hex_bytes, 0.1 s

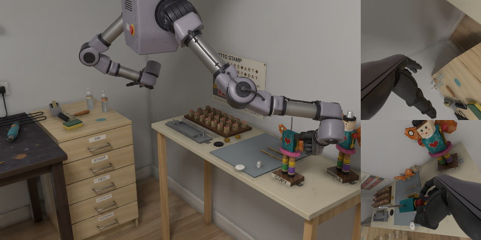R 427 656 1425, -67 30 68, 69 59 42, 6, tips 15 30 108, 22 59 109, 5 44 65, -12 42 58, -27 39 53. L -261 631 2127, -84 42 33, -45 -24 -86, 96, tips 15 12 123, 26 -105 124, 5 -106 125, -16 -106 122, -40 -102 103. Base. Camera 1643, -1 37 93, 100 3 0

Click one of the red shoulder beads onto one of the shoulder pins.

800800800800800800ED2800800800800800800800800800800800800800800800800800800800800800000800800800800800800800800800800800800800800800800800800
